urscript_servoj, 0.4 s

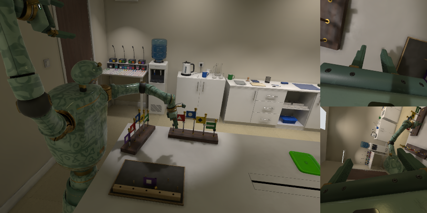R joints 153 42 -35 62 -94 126 -154, 208 -246 894, 25 95 -21, 46 -31 -84, 110. L joints 94 55 -89 95 102 -91 -107, 576 323 214, 29 3 -96, 8 -100 -1, 37. Torso joints 310. Base. Camera 685 -914 901, -17 90 -40, 98 20 3
servoj([2.6705, 0.7315, -0.6147, 1.0782, -1.6451, 2.2063, -2.6934]) # right
rq_move(0) # right
servoj([1.6423, 0.9553, -1.5498, 1.6538, 1.7755, -1.5849, -1.8645]) # left
rq_move(170) # left
set_torso([0.310])
set_base([0.000, 0.000, 0.0000])

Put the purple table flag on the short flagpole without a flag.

servoj([2.6742, 0.7303, -0.6166, 1.0737, -1.6465, 2.2084, -2.6960]) # right
servoj([1.5980, 0.7759, -1.6050, 1.7268, 1.7021, -1.5937, -1.6000]) # left
rq_move(191) # left
set_base([0.000, 0.000, 0.0003])
